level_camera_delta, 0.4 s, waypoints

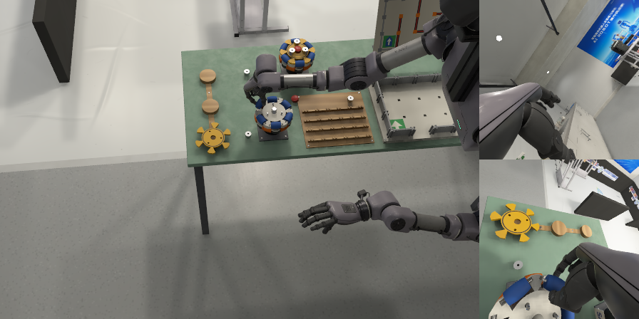R 98 1614 1226, 37 91 -18, -74 40 54, 11, tips 14 28 124, 22 64 125, 5 45 63, -12 42 56, -28 39 51. L 248 1461 641, -70 65 -31, 70 71 -7, 96, tips 15 12 123, 26 -105 124, 5 -106 125, -16 -106 122, -40 -102 103. Base. Camera 2556, 1 86 51, 100 -1 0

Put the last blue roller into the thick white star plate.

R499508501500502500489t502512497i499488496m500500500r500500500l500500500 B500500500
